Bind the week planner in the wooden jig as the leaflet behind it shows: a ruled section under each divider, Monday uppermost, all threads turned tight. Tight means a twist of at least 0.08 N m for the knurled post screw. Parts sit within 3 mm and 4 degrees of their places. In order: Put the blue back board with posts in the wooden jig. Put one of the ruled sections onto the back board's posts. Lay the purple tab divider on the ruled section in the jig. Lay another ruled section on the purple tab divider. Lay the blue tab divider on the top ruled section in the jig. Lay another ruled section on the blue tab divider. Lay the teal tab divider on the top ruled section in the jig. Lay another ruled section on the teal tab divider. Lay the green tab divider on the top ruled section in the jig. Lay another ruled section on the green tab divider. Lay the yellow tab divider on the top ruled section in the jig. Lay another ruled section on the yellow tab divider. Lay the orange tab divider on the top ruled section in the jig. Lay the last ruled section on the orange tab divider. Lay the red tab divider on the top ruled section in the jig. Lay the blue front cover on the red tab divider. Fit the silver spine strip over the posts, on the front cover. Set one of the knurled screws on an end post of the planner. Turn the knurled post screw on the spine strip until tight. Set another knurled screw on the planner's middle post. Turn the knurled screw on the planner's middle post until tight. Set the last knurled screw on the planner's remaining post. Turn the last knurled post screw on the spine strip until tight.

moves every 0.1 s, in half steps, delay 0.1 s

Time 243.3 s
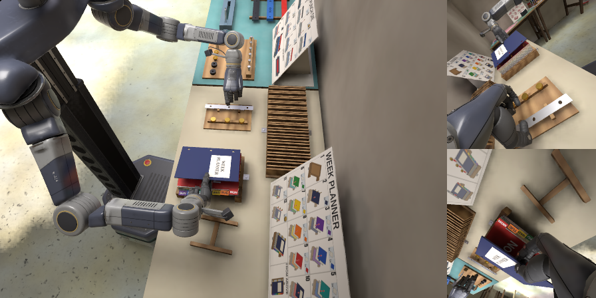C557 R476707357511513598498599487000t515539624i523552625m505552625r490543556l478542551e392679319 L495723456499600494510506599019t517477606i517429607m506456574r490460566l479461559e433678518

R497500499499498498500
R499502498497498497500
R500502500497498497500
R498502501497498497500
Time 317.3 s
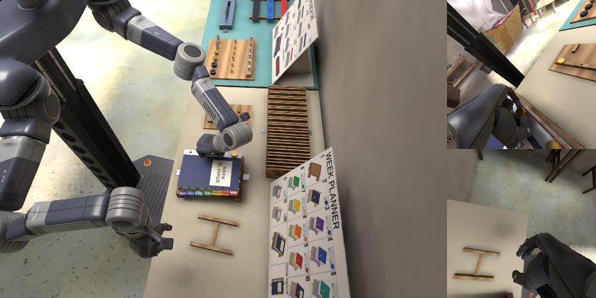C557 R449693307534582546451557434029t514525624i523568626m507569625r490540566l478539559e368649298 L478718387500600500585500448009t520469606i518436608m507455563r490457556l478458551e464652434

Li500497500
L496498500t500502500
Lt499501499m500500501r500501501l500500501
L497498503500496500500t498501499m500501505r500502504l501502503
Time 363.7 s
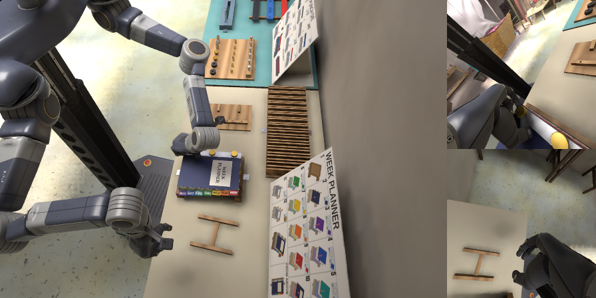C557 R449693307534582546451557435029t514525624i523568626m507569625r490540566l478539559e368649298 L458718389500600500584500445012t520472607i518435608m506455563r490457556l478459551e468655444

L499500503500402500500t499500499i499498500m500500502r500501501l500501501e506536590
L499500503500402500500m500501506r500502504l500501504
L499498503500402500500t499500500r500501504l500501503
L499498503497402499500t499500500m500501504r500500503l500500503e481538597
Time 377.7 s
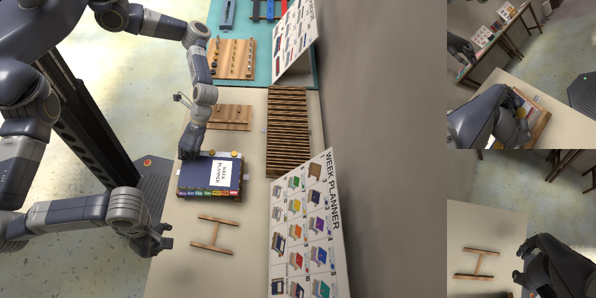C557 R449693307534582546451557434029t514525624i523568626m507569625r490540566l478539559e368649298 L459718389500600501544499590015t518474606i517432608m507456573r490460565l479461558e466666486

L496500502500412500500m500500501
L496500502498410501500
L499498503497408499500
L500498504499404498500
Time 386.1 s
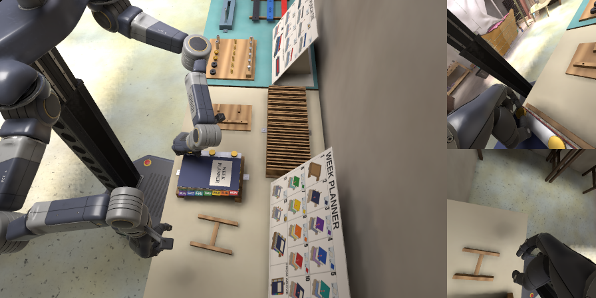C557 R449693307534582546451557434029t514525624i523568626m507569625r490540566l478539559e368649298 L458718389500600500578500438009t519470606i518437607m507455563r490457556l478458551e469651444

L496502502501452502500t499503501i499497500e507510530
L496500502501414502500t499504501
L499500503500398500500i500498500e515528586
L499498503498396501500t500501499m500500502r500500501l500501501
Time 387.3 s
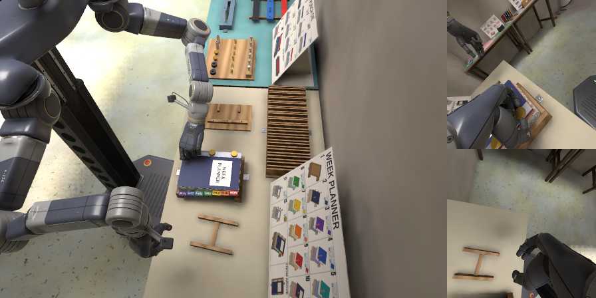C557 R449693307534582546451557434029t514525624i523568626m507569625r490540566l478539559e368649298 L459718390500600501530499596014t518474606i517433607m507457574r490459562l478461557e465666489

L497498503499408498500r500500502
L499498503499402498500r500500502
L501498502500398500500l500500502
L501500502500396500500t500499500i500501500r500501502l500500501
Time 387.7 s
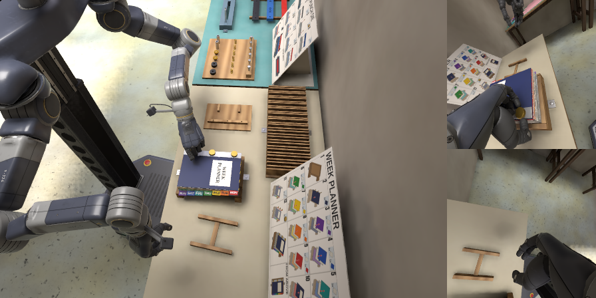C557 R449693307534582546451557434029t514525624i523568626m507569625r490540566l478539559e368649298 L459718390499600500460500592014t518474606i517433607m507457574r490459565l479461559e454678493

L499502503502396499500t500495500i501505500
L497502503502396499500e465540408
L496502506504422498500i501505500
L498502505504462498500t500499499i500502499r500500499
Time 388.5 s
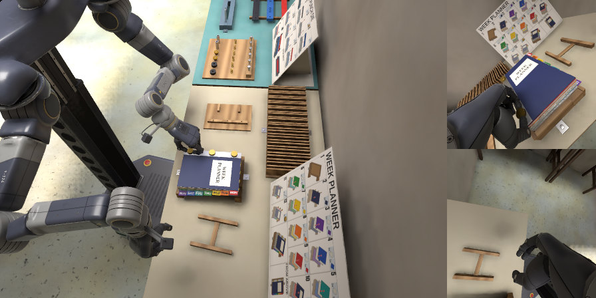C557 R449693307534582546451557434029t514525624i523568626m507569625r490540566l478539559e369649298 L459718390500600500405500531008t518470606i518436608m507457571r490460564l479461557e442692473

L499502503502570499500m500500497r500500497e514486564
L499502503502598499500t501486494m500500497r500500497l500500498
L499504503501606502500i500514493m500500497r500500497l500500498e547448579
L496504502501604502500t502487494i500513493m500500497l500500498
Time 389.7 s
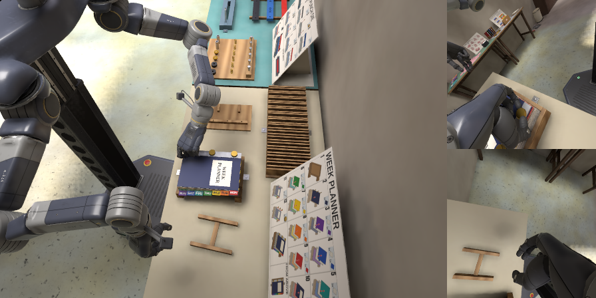C557 R449693307534582546451557434029t514525624i523568626m507569625r490540566l478539559e368650298 L459718389500600500568500574009t518470606i518437608m507455563r490458556l478458551e467664484

L498504501500606500500i502512494r499498499e521466393
L496502500500606500500
L496502500500606500500t500488495
L496502500501606502500e492466391
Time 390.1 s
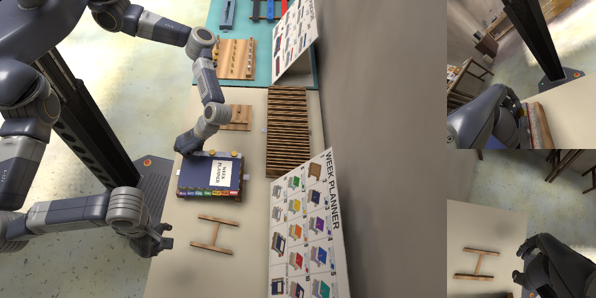C557 R449693307534582546451557434029t514525624i523568626m507569625r490540566l478539559e368649298 L458718389500600500600500504009t519470606i518437607m507455563r490457556l478458551e471658464

L496502502502606499500
L496502500502598499500t500491497i502509496
L496502500501560502500t500498499i501503499
L496502502501512502500t500501500i500499500e496492486
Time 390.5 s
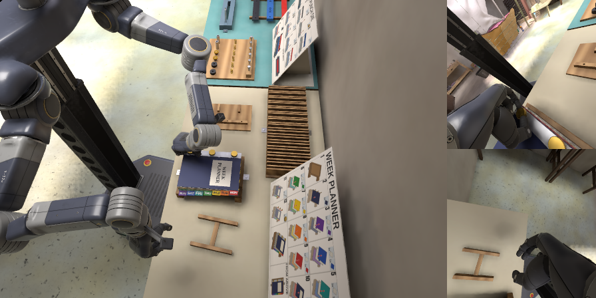C557 R449693307534582546451557434029t514525624i523568626m507569625r490540566l478539559e368650298 L458718389500600500578500438009t520470606i518437608m507455563r490457556l478458551e469652444

L496502502500456500500t499503500i499498500
L498502501500414500500t499504500i499496500
L499500503500398500500e514530584
L499498503500396500500m500500502r500501501l500501501
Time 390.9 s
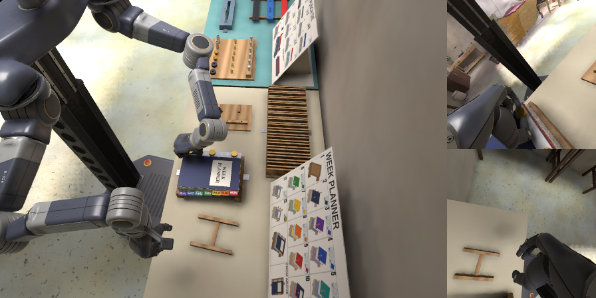C557 R449693307534582546451557434029t514525624i523568626m507569625r490540566l478539559e368650298 L458718389500600500596500473014t519473606i517434607m507455563r490457556l478458551e470654449

L499498503498396501500t499500500m500501505r500501502e501532603
L499498503497396499500m500500506r500502506l501502505
L499498503499396498500m500500506r500501504l501501503e483530602
L499498503498396501500t499500500m500500506r500503504l500501502
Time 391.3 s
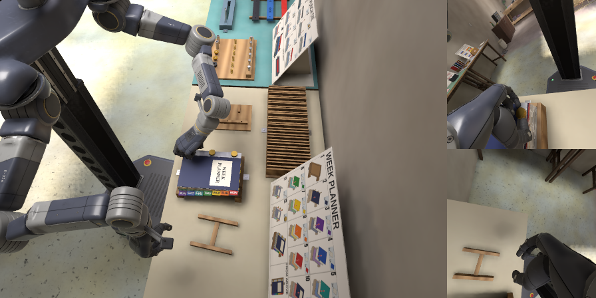C557 R449693307534582546451557434029t514525624i523568626m507569625r490540566l478539559e368649298 L458718389500600500587499549015t518474606i517433607m507456568r490459560l478460554e470661471

L500498504498400501500r500502503l501502503e474522582
L500500504500404500500m500501503r500501503
L497500503500408500500
L496498502498412501500r500500502l500500501
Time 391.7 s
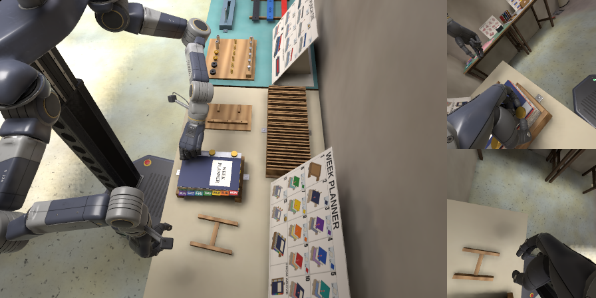C557 R449693307534582546451557434029t514525624i523568626m507569625r490540566l478539559e368649298 L459718390500600501531499595014t517474606i517433607m507457574r490461564l479462558e465666489

L497498503498412501500r500499502l500499501
L499498503500408500500
L499498503500404500500l500499501
L499500503499400498500
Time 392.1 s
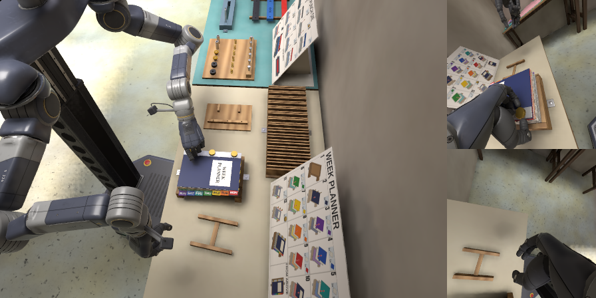C557 R449693307534582546451557434029t514525624i523568626m507569625r490540566l478539559e368649298 L459718390499600500465500594014t517474606i517433607m507457574r490460566l479461559e457675493

L499500503501396497500t500495500i500505500e449564427
L499500503502394499500
L500502504502410499500i500505500e477528416
L498504505504450500500t500501500i500501500
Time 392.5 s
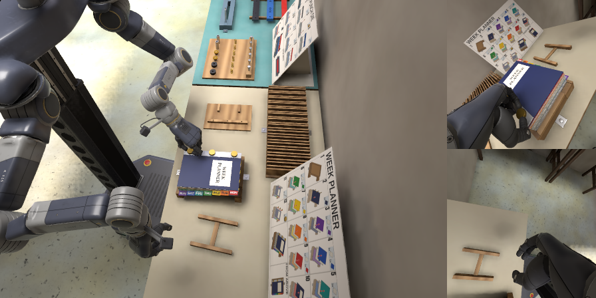C557 R449693307534582546451557434029t514525624i523568626m507569625r490540566l478539559e368649298 L458718389499600498410500544009t517470606i518436608m507457574r490460566l478461559e445689479

L498504505504500500500t500496498i501506497m500500498r500500498l501500499
L500504504502554499500t501490495i502511494m500500497r500500497l501500497e513488551
L500502504500592500500t502486494i503514493m500500497r500500497
L500502504500604500500m500500497r500500497l501500497e541450585
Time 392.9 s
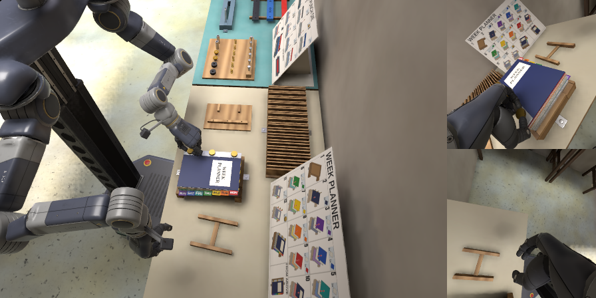C557 R449693307534582546451557434029t514525624i523568626m507569625r490540566l478539559e369649298 L459718390500600500417500556008t518470606i518437607m507457572r490460564l479461557e445689478

L499502503500606500500t501486494i503515493m500500497r500500497
L497504503500604500500m500500497r500500497l500499498
L497504503500600500500t501487494i501514493m500500497r500500497l500500498
L497504503500594500500t502488495i500513494m500500497l500500498
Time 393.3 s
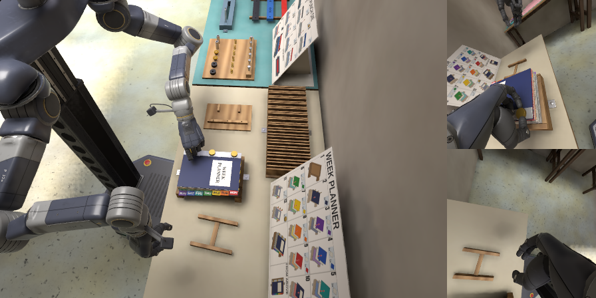C557 R449693307534582546451557434029t514525624i523568626m507569625r490540566l478539559e368649298 L459718390500600500480500598008t517470606i521437608m507457568r490460560l479460554e456676492

L499504503500590500500m500500497r500499497l500499498
L501504502500590500500t502489495i501513494m500500497
L500504500500594500500i501512494m500499498l500499499
L500504500500598500500r500499499l500499499
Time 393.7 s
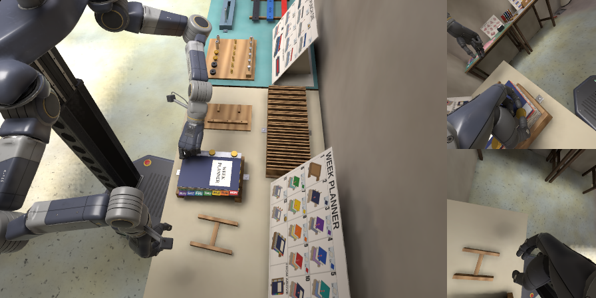C557 R449693307534582546451557434029t514525624i523568626m507569625r490540566l478539559e368649298 L459718390500600501546499589008t518470606i518437608m507457564r490459557l479459552e467663489

L500504500501602502500t501489495m500499499
L498504501501604502500
L498504501498606501500t500490495i502511495r499499499e512472393
L497502499498598501500
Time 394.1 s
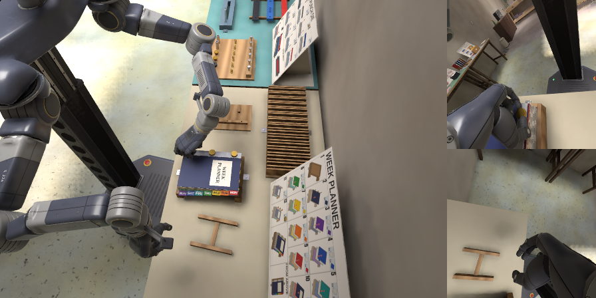C557 R449693307534582546451557434029t514525624i523568626m507569625r490540566l478539559e368649298 L458718390500600500594500533009t519470606i518437608m507455563r490458557l478459551e471660472

L496502500500584500500r500499499
L496502500500574500500e495476421
L496502500501572502500
L496502500500570500500
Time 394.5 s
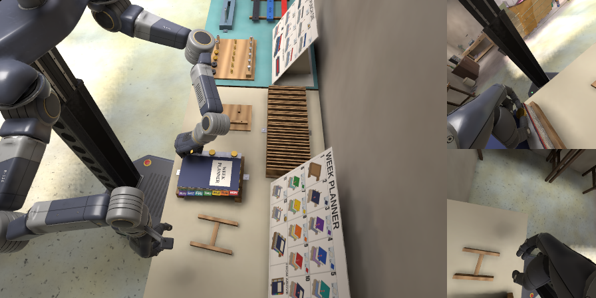C557 R449693307534582546451557434029t514525624i523568626m507569625r490540566l478539559e368649298 L458718390500600500596500473009t519470606i518437608m507455563r490457556l478459551e471654454

L496502500500570500500
L496502502500554500500
L496502502500526500500
hold
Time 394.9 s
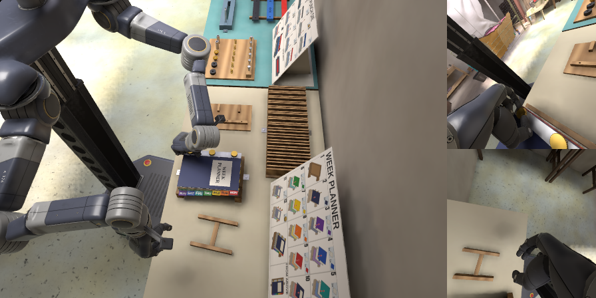C557 R449693307534582546451557434029t514525624i523568626m507569625r490540566l478539559e368650298 L458718389500600500577500436009t521470606i518437608m507455563r490457556l478459551e469651443

hold
Lt497493497i501508496
Lt499498499i500503499
Lt500501500i500499500
L496502502500496500500t500503500i500498500e500496496
L496502502500456500500t500504500i500496500e509506524
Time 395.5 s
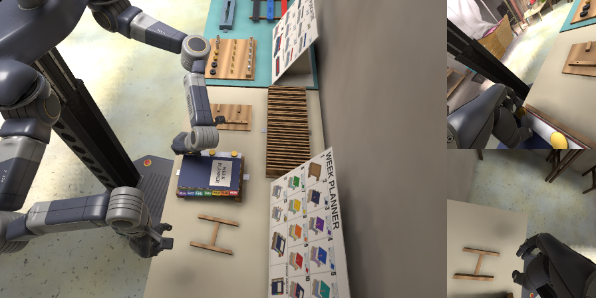C557 R449693307534582546451557434029t514525624i523568626m507569625r490540566l478539559e368649298 L458718389500600500576500436010t522471606i518436608m507455563r490457556l478459551e469650442

L498500501500414500500t500503501
L501498502498396501500t499501500m500500502r500501501l500501501e517528589
L502498504498392501500t496495500i500505500m500501512r500502510l501502509
L499498503498390501500i500505500r500502510e502534609
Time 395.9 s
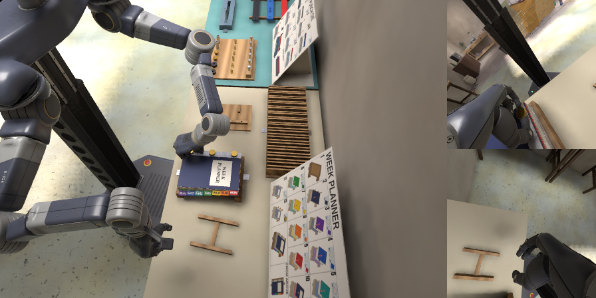C557 R449693307534582546451557434029t514525624i523568626m507569625r490540566l478539559e368650298 L458718389501600501600499492014t521474606i518433608m507456564r490458557l478459552e472654454

L498498501498398501500i500505500
L498498501498436501500t500498499i501503499m499500501l500500501
Lt502490495i502510494m500500497r500500498l500500498
Lt502486493i503513492r500500497
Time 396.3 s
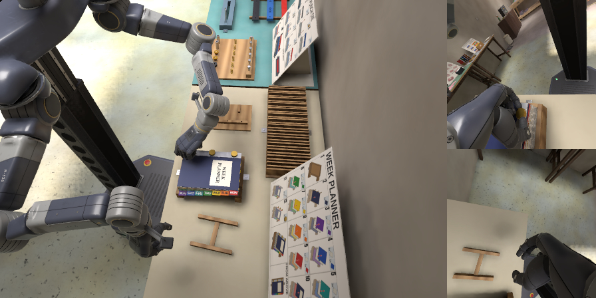C557 R449693307534582546451557434029t514525624i523568626m507569625r490540566l478539559e368650298 L458718389500600500587500549009t517471607i518437608m506457574r490460566l479461560e471660473

L498498501500506500500t501490496i501509495m500500497r500500497l501500497
L498498501500530500500m500500497r500500497e506486471
L496498502500556500500t501489495i501510495m500500497r500500497l501499498
L496498502500568500500t500488494i502512493m500500497r500500497l500500498
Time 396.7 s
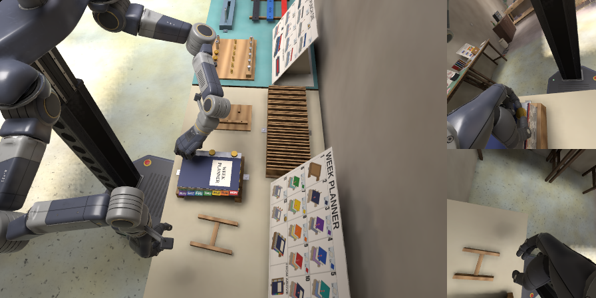C557 R449693307534582546451557434029t514525624i523568626m507569625r490540566l478539559e368650298 L459718389500600500593500536008t519470606i518437608m506457569r490460562l479461556e471659471

L496498502500570500500t500486493i503514492m500500497r500500497l500500498e502476427
L496498502500570500500t498484492i503516491m500500497l500500498
L496498502500566500500t498482491i504517490m500500497r500499497l500499498
L497498503500542500500t497481490i504518489l500499498
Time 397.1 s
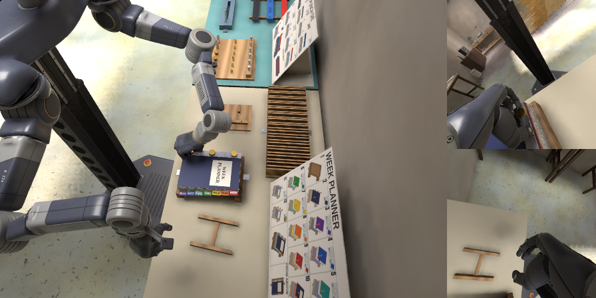C557 R449693307534582546451557434029t514525624i523568626m507569625r490540566l478539559e368649298 L458718389500600500599500486008t523470606i518438608m506457566r490460559l479460554e472655457

L499498503500516500500m500499498l500499498
Lr499499499
hold
hold
L496500502500516500500t495482489i504518488m500499499r500498499l500499499
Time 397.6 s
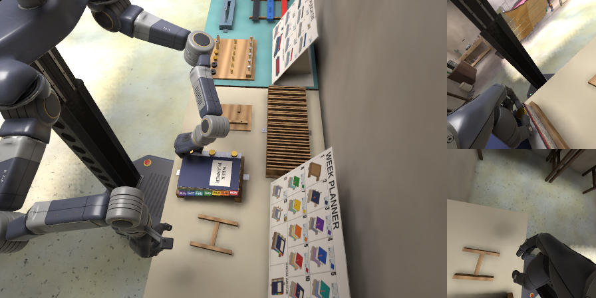C557 R449693307534582546451557434029t514525624i523568626m507569625r490540566l478539559e368649298 L458718389500600500596500474008t524469607i518437608m506456563r490458556l478459551e471654452

L496500502500530500500
L498498501500524500500e496488478
hold
Lt493483489
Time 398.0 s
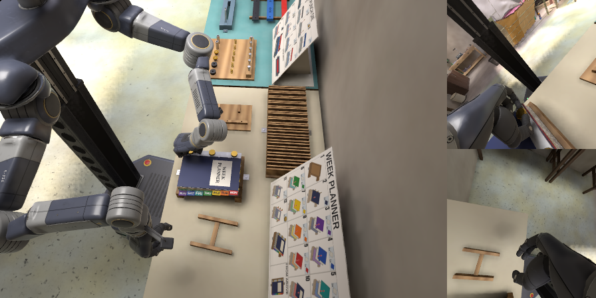C557 R449693307534582546451557434029t514525624i523568626m507569625r490540566l478539559e368649298 L458718389499600500592501461008t525469607i518438608m506455562r490457556l478458551e470652448

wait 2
Lt497491496i502510495
Lt501500500i500501500
Lt500502500i500499500
L498500501t500503500i500497500
Lt499505501i499496499
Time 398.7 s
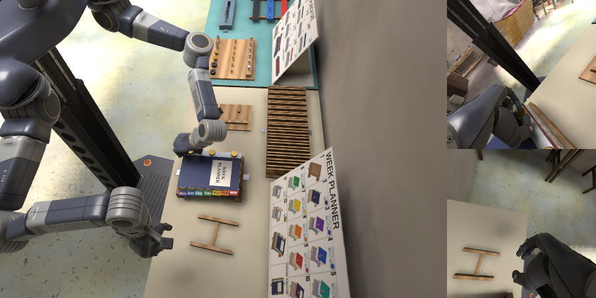C557 R449693307534582546451557434029t514525624i523568626m507569625r490540566l478539559e368649298 L458718389499600500592500460009t525470607i518437608m506455562r490457556l478458551e470652448

Lt497506500i499493500m500501503r500501502l500501501
Lt495505500i499495500m500501506r500504504l501503503
Lt495502499r500501505l500501504
Lt495501500m500500506r500501503l500501503
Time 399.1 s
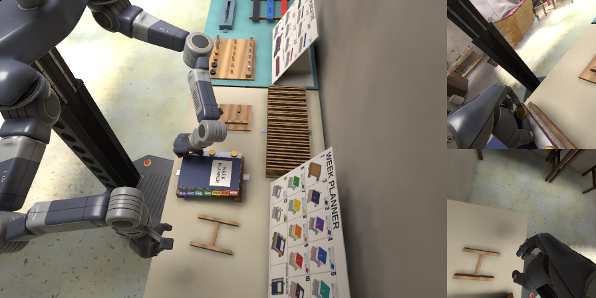C557 R449693307534582546451557434029t514525624i523568626m507569625r490540566l478539559e368649298 L458718389500600500592500460018t521476607i517430608m506456567r490459559l478460553e470652448

Lt497500500m500500505r500499504l501501506
Lt498500500m500501505r500500504
hold
L499498503r500500502
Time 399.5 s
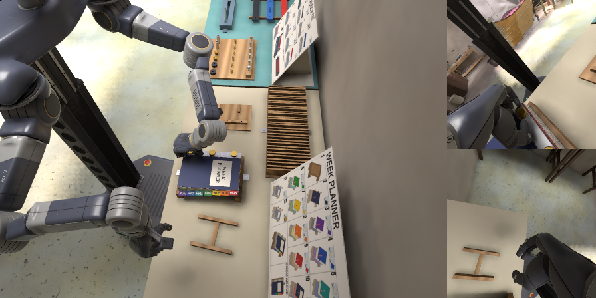C557 R449693307534582546451557434029t514525624i523568626m507569625r490540566l478539559e368649298 L458718389500600500592501460018t517476607i517430608m506456573r490459564l479461559e470652448

L499496503
L497486503r500501501
L498472505r500501501
L500452513500494500500t498508500i499492499
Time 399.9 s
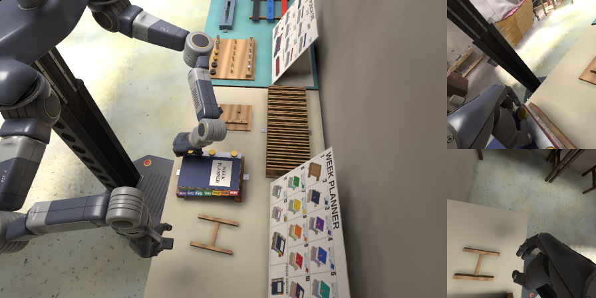C557 R449693307534582546451557434029t514525624i523568626m507569625r490540566l478539559e368649298 L458716389500600500592500460018t517476607i517430608m506457574r490459565l479461559e471652448

L502432528500486500500t497514509i498487509e520474539
L503426545500478500500t498513510i499489509e523474564
L507436563500470500500i499494507e520484586
L507454574500464500500t499503503i500497503e511496601
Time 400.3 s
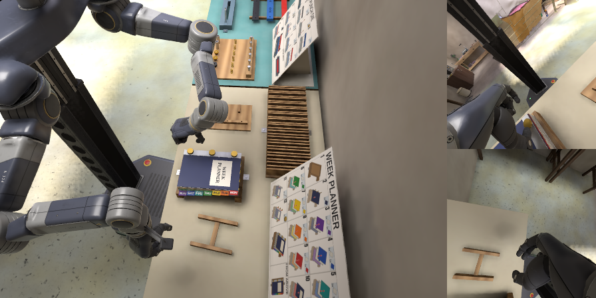C557 R449693307534582546451558435029t514525624i523568626m507569625r490540566l478539559e368649298 L459702396500600500596500471038t515490615i515417616m506457574r490460566l479461559e474647457

L507468578500462500500t500501501e502502605
L507478578501462502500e492508603
L506484576501462502500e483508602
L506488576501462502500e475508599
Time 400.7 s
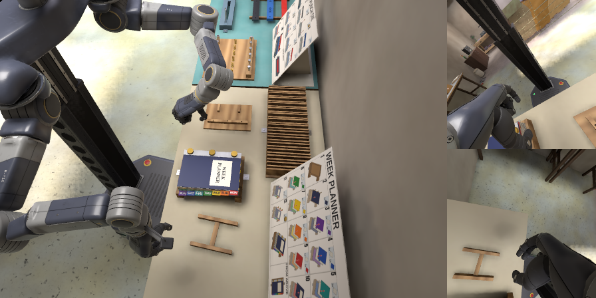C557 R449693307534582546451558434029t514525624i523568626m507569625r490540566l478539559e368650298 L461696413500600500600500500041t515491617i515415618m506457574r490460566l479461559e475647480

L507492574500462500500e469506596
L506496561500468500500
L503496545500480500500
L501498526500490500500
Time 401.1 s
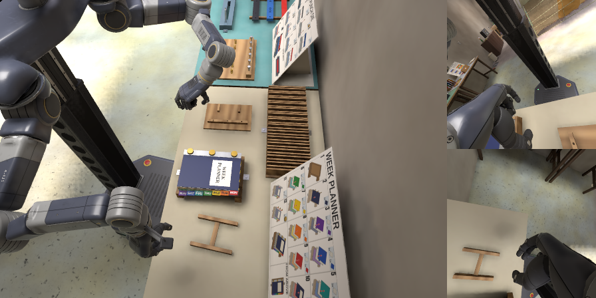C557 R449693307534582546451557434029t514525624i523568626m507569625r490540566l478539559e368650298 L462694427500600500597500525041t515491617i515415619m506457574r490460566l479461559e469649501

hold
hold
hold
hold
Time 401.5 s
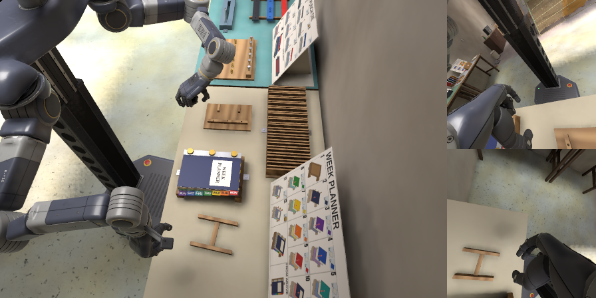C557 R449693307534582546451557434029t514525624i523568626m507569625r490540566l478539559e368650298 L463694428500600500596500528041t515491617i515415619m506457574r490460566l479461559e467649504

L499498503500498500500
hold
L498500501500500500500
hold
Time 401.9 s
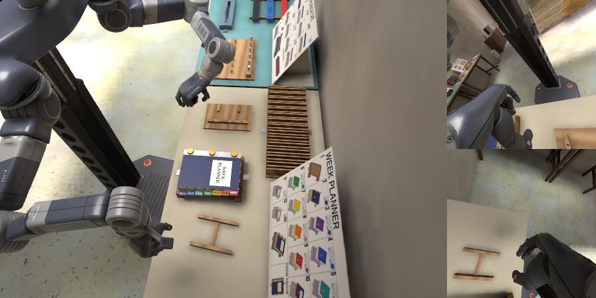C557 R449693307534582546451557434029t514525624i523568626m507569625r490540566l478539559e368650298 L463694429500600500596500529041t515491617i515415619m506457574r490460566l479461559e467649505

hold
hold
hold
hold
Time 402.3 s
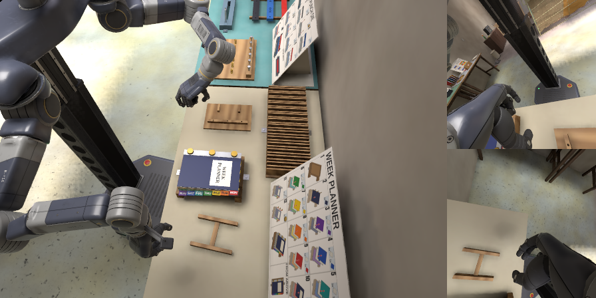C557 R449693307534582546451557434029t514525624i523568626m507569625r490540566l478539559e368650298 L463694428500600500596500528041t515491617i515415619m506457574r490460566l479461559e467649504

hold
hold
hold
hold
